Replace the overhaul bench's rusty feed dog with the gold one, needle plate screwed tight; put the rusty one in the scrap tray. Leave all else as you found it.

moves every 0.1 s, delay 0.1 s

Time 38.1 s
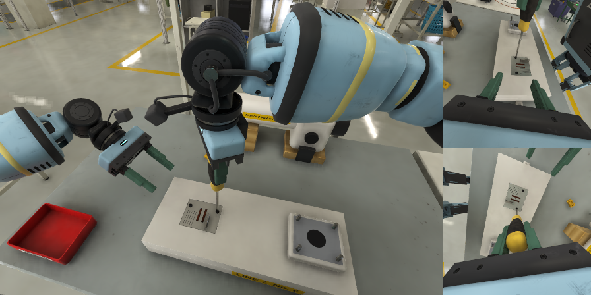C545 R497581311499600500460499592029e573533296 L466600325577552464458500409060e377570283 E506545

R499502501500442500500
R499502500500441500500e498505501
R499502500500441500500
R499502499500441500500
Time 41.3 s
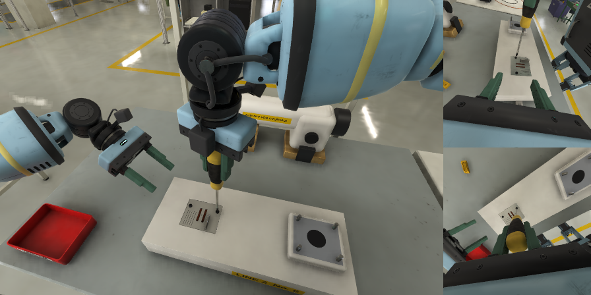C545 R497579310500600500577500436029e572519292 L466600324577552464458500409060e377570283 E506545

hold
hold
hold
R501504500500500500500
R501508500500496500500
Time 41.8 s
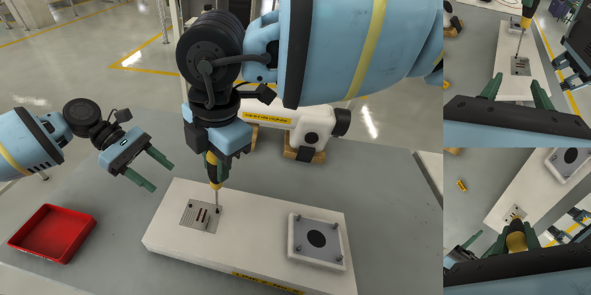C545 R497579310500600500563500422029e571517291 L466600324577552464458500409060e376570283 E506545

R501507500500476500500e500505502
R501503500500454500500
R501502501500444500500
R500502501500442500500
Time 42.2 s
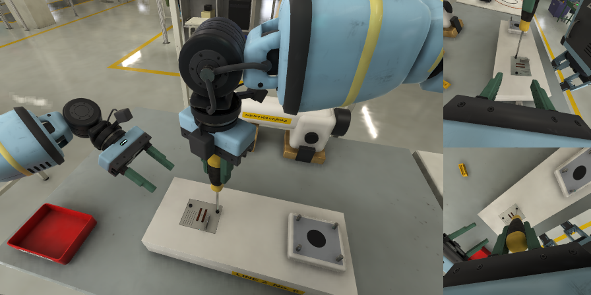C545 R497581311500600500586500449029e572519292 L466600325577552464458500409060e377570283 E506545

R500502501500442500500
R500502500501441500500
R500502500501441500500
R500502501500442500500
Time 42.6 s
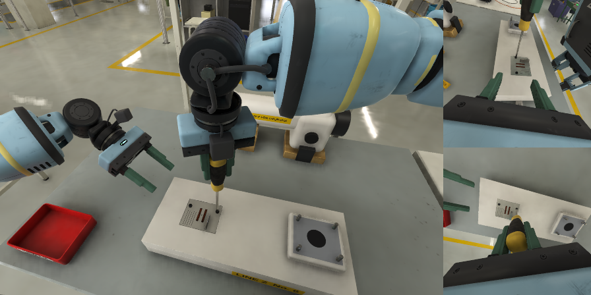C545 R497581311500600500594500533029e573525294 L466600325577552464458500409060e376570283 E506545

R500502501500441500500
R500502501500441500500
R500502501500442500500e499508502
R500502501500441500500
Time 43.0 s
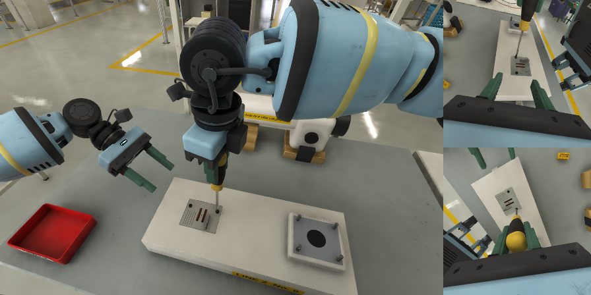C545 R497581311500600500535500594029e573529295 L466600325577552464458500409060e376570283 E506545

R500502500500441500500
R500502500500441499500
R499502500500441499500
R500502500500442499500
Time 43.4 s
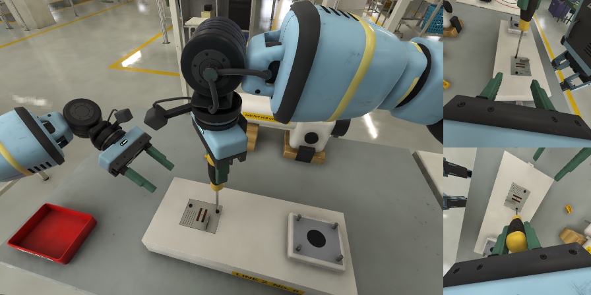C545 R497581311500600501450499587029e573533296 L466601325577552464458500409060e377570283 E506545

R500502500500441500500
R500502500500441499500
R500502500500442499500
R500502500500442499500
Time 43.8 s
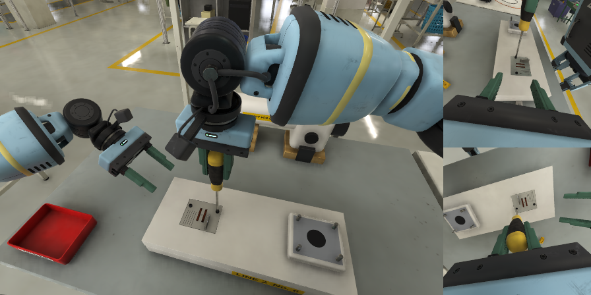C545 R497581311499600500401499516029e572536296 L466601325577552464458500409060e377570283 E506545

R500502499500441499500
R500501499500445499500e499502500
R500497500500466499500
R500493500500492500500
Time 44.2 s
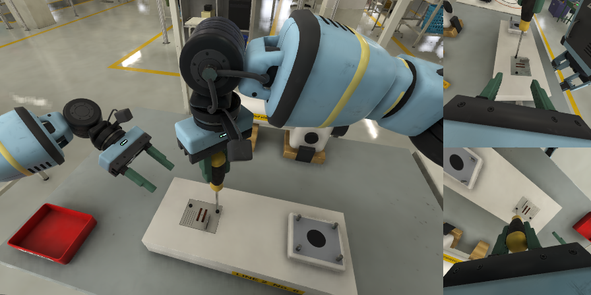C545 R497581311499600500423500436029e572538297 L466601325577552464458500409060e377570283 E506545

R500494500500522500500
R500497500500546500500
R500499501500556500500
R501500501499557500500
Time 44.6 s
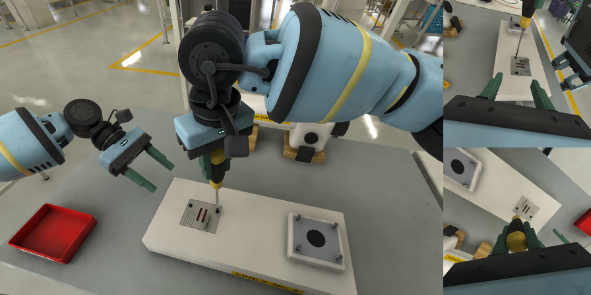C545 R497579311500600500409500458029e572536296 L466601325577552464458500409060e377570283 E506545

R501500501499557501500e502492499
R501500501500559501500
R501499500500558500500
R501498500500558500500
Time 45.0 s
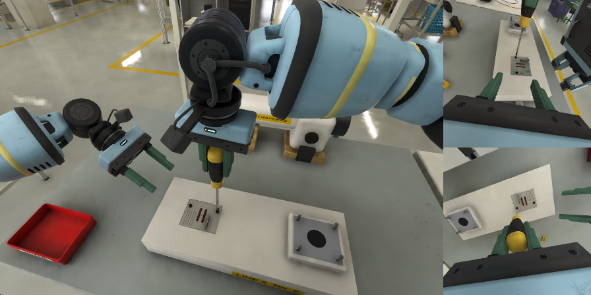C545 R497579311500600500410500543029e572533296 L466600324577552464458500409060e376570283 E506545

R501500499500558501500
R501501499500558501500e503489497
R500500500500558501500
R500499500499558500500
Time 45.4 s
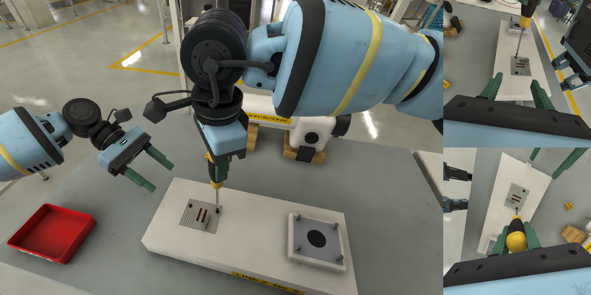C545 R497579311500600500475500597029e573529295 L466600324577552464458500409060e376570283 E506545

R501500499499558500500
R500500499500558501500
R500500499500558501500
R500499499499558500500e500487496
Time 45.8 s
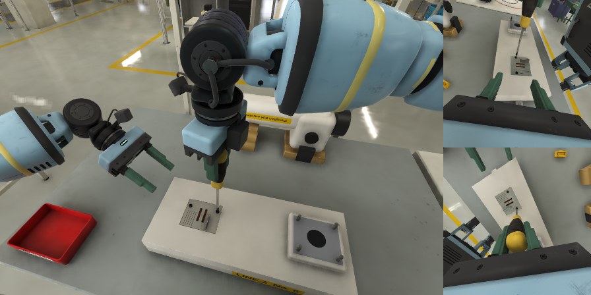C545 R497579311499600500558500581029e573526294 L466601325577552464458500409060e377570283 E506545

R500499499499558500500
R499499499500558500500
R499500499500557500500
R499500500500558500500e497485495
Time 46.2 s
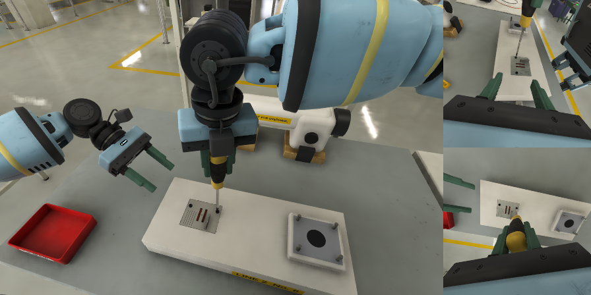C545 R497579311500600500600500507029e573521292 L466601325577552464458500409060e377570283 E506545

R499500500500558501500
R499499500500554501500
R500499500499533500500
R500500500499512500500
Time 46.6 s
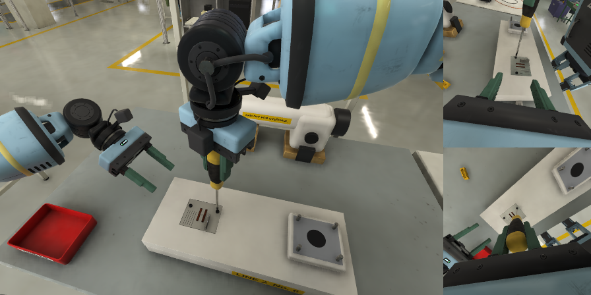C545 R497579311500600500571501429029e571515290 L466601325577552464458500409060e377570283 E506545

R500500500500502500500
hold
R500500500
R500505500
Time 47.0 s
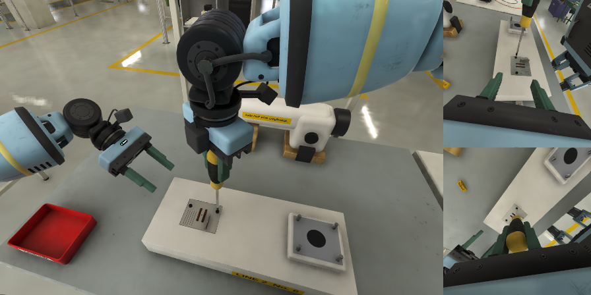C545 R497579311500600500563500422029e571514290 L466601325577552464458500409060e377570283 E506545

R500509500500496500500
R500506500500476500500
R500502501500454500500
R501502501500444500500
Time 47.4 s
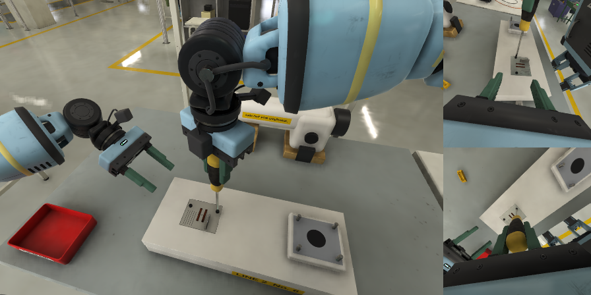C545 R497581311500600500580500440029e571517291 L466601325577552464458500409060e377570283 E506545

R501502501500442500500
R500502501500442500500
R500502501501441499500e501510503
R500502500501440500500
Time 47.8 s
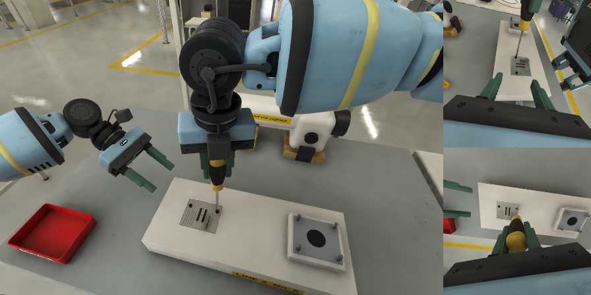C545 R497581311500600500598500522029e572522293 L466601325577552464458500409060e377570283 E506545

R500502501500442500500
R500502501500442499500
R500502501500441499500
R500502501500441500500
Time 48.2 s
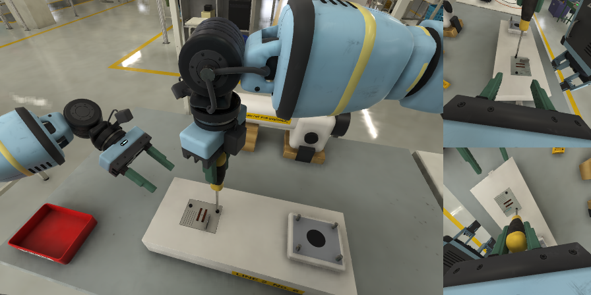C545 R497581311501600500545500589029e572527294 L466601325577552464458500409060e377570283 E506545

R500502501500441500500
R500502500500441500500
R500502500500441499500e501505501
R500502500500442499500
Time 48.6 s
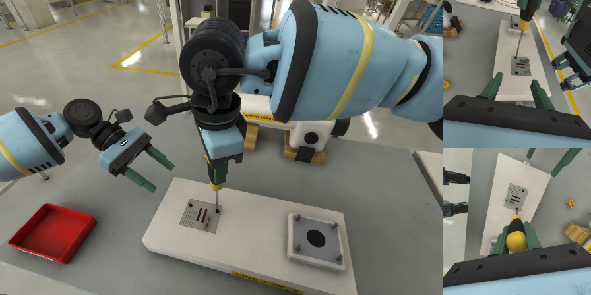C545 R497581311500600500460500592029e573531295 L466601325577552464458500409060e377570283 E506545

R500502500500441499500
R500502500500442499500
R500502500500442499500
R500502500501441499500
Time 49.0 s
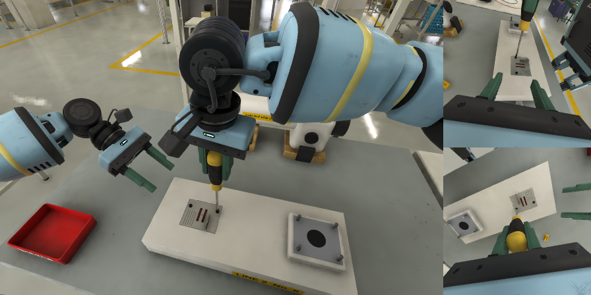C545 R497581311500600500404500528029e572533296 L466600325577552464458500409060e377570283 E506545

R500502500501441499500
R500502500500441499500
R500501500500445499500
R500497500500466499500
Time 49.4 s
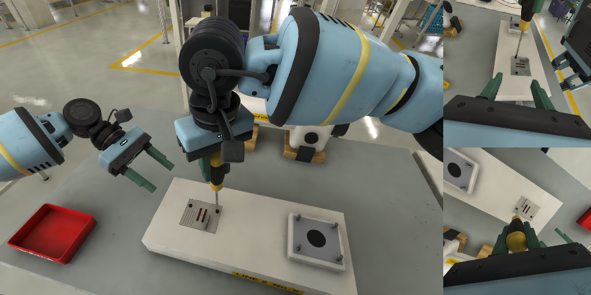C545 R496580311500600500417500444029e572537296 L466600325577552464458500409060e377570283 E506545

R500493500500492500500
R500493501500522500500
R501498501500546500500e500492499
R500500501500556500500
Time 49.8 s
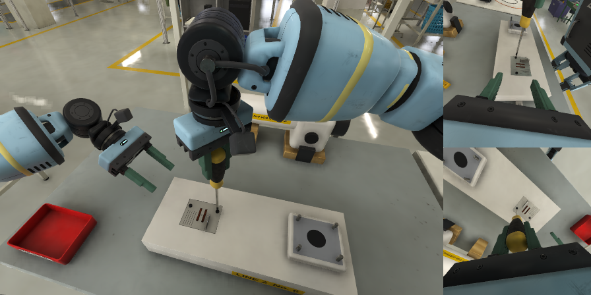C545 R496578311500600500414500448029e572536296 L466600325577552464458500409060e377570283 E506545

R500499501500557501500
R501500500500558501500
R501500500500558501500e502491498
R501500500500558501500
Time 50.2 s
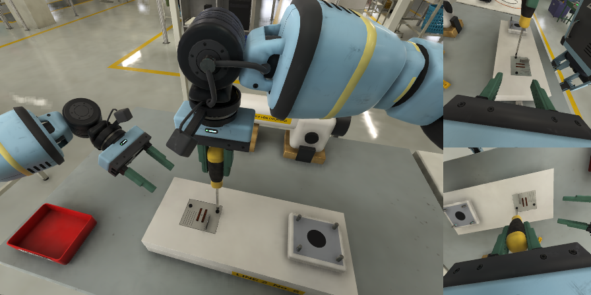C545 R497579311500600500405500532029e572533296 L466600324577552464458500409060e376570283 E506545

R501500500499558501500
R501500500499558501500
R501499500500558500500e500488497
R501499499500558500500
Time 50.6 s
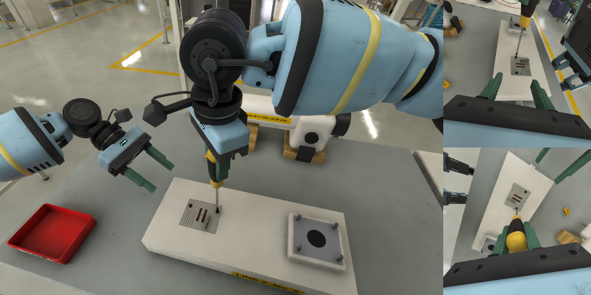C545 R497579311500600500464500593029e573530295 L466600325577552464458500409060e376570283 E506545

R500499499500558501500
R500501499500558501500
R500500499500558501500e499488497
R500499499499558500500
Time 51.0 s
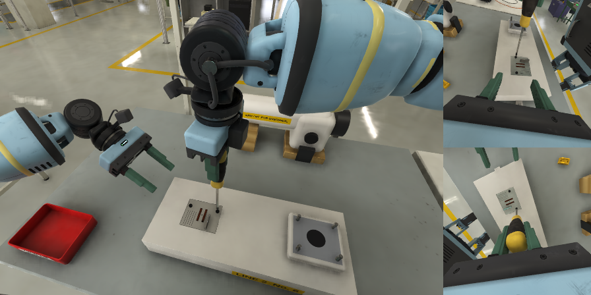C545 R497579311500600501549500587029e573526294 L466601325577552464458500409060e377570283 E506545

R500499499499558501500
R500499499500557501500
R500500500500558500500e498485495
R499500500500558500500
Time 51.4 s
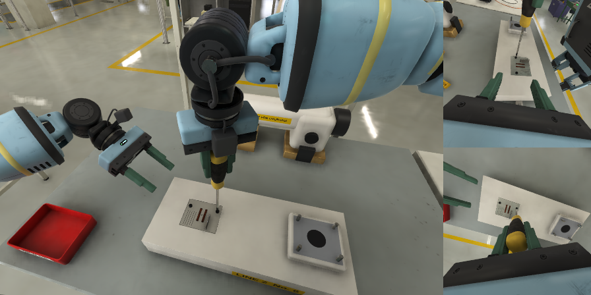C545 R497579311500600500598500518029e573521292 L466600325577552464458500409060e376570283 E506545

R499500499500558500500
R499499499500558501500
R499499500500554501500
R500500500499533500500
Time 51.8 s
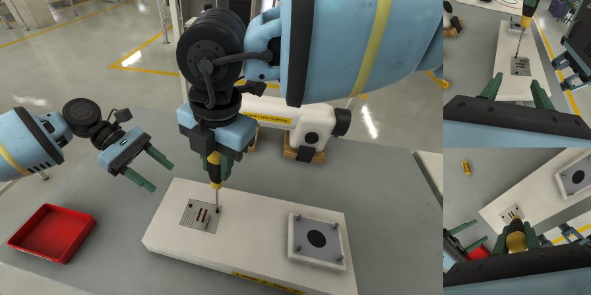C545 R497578310500600501577501436029e571514290 L466600324577552464458500409060e377570283 E506545

R500500500499512500500
hold
hold
R499505500
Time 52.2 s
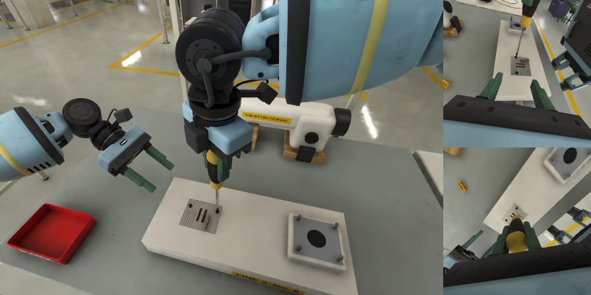C545 R497578310500600500562500422029e571513289 L466600324577552464458500409060e376570283 E506545

R499509500500496500500
R500507500501475500500
R500502500501454500500e503509504
R501502501500444500500
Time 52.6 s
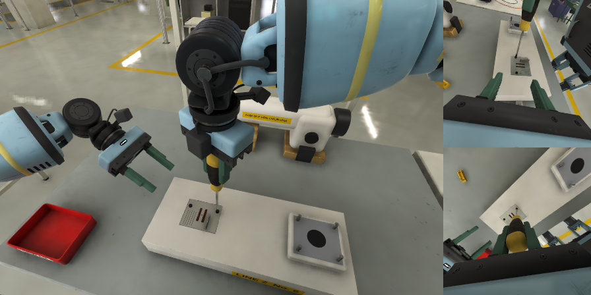C545 R497581310500600500580500440029e571515290 L466600325577552464458500409060e377570283 E506545

R501502501500442500500
R501502501500442500500
R500502501501441500500
R500502501501441500500
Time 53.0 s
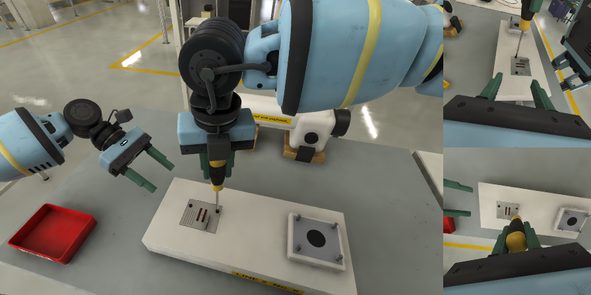C545 R497581311500600500598500522029e572520292 L466601325577552464458500409060e377570283 E506545

R500502501501441500500
R500502502500442500500
R500502502500442500500e502508502
R500502501501441500500
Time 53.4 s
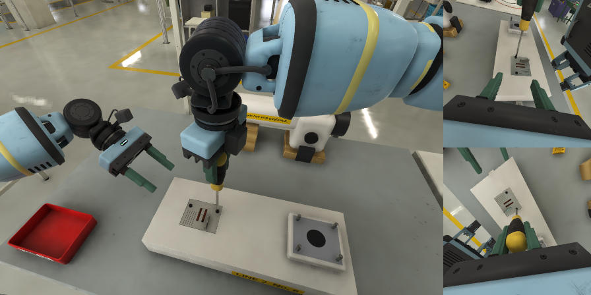C545 R497581311500600500545500589029e573526294 L466601325577552464458500409060e377570283 E506545

R499502501501441500500
R499502501500442500500
R499502501500441500500
R499502501501441500500
